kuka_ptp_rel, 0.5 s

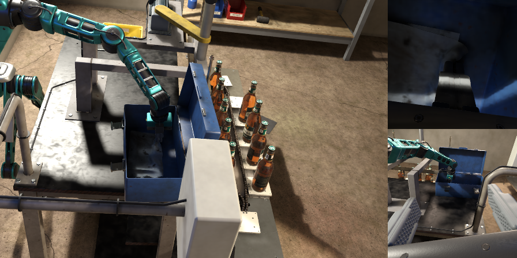R joints 35 9 3 123 -78 93 -37, 350 -58 407, -8 99 -7, 96 9 26, 94. L joints 58 81 -91 46 100 -67 -34, 274 725 29, -14 9 -99, -2 100 9, 2. Torso joints 90. Camera 1567 627 1177, -76 13 -64, 6 99 14

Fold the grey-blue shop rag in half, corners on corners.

L: PTP_REL {A1 -0.93, A2 -1.09, A3 -0.10, A4 -2.20, A5 0.54, A6 1.04, A7 -1.16}
L: GRIP(18.3)
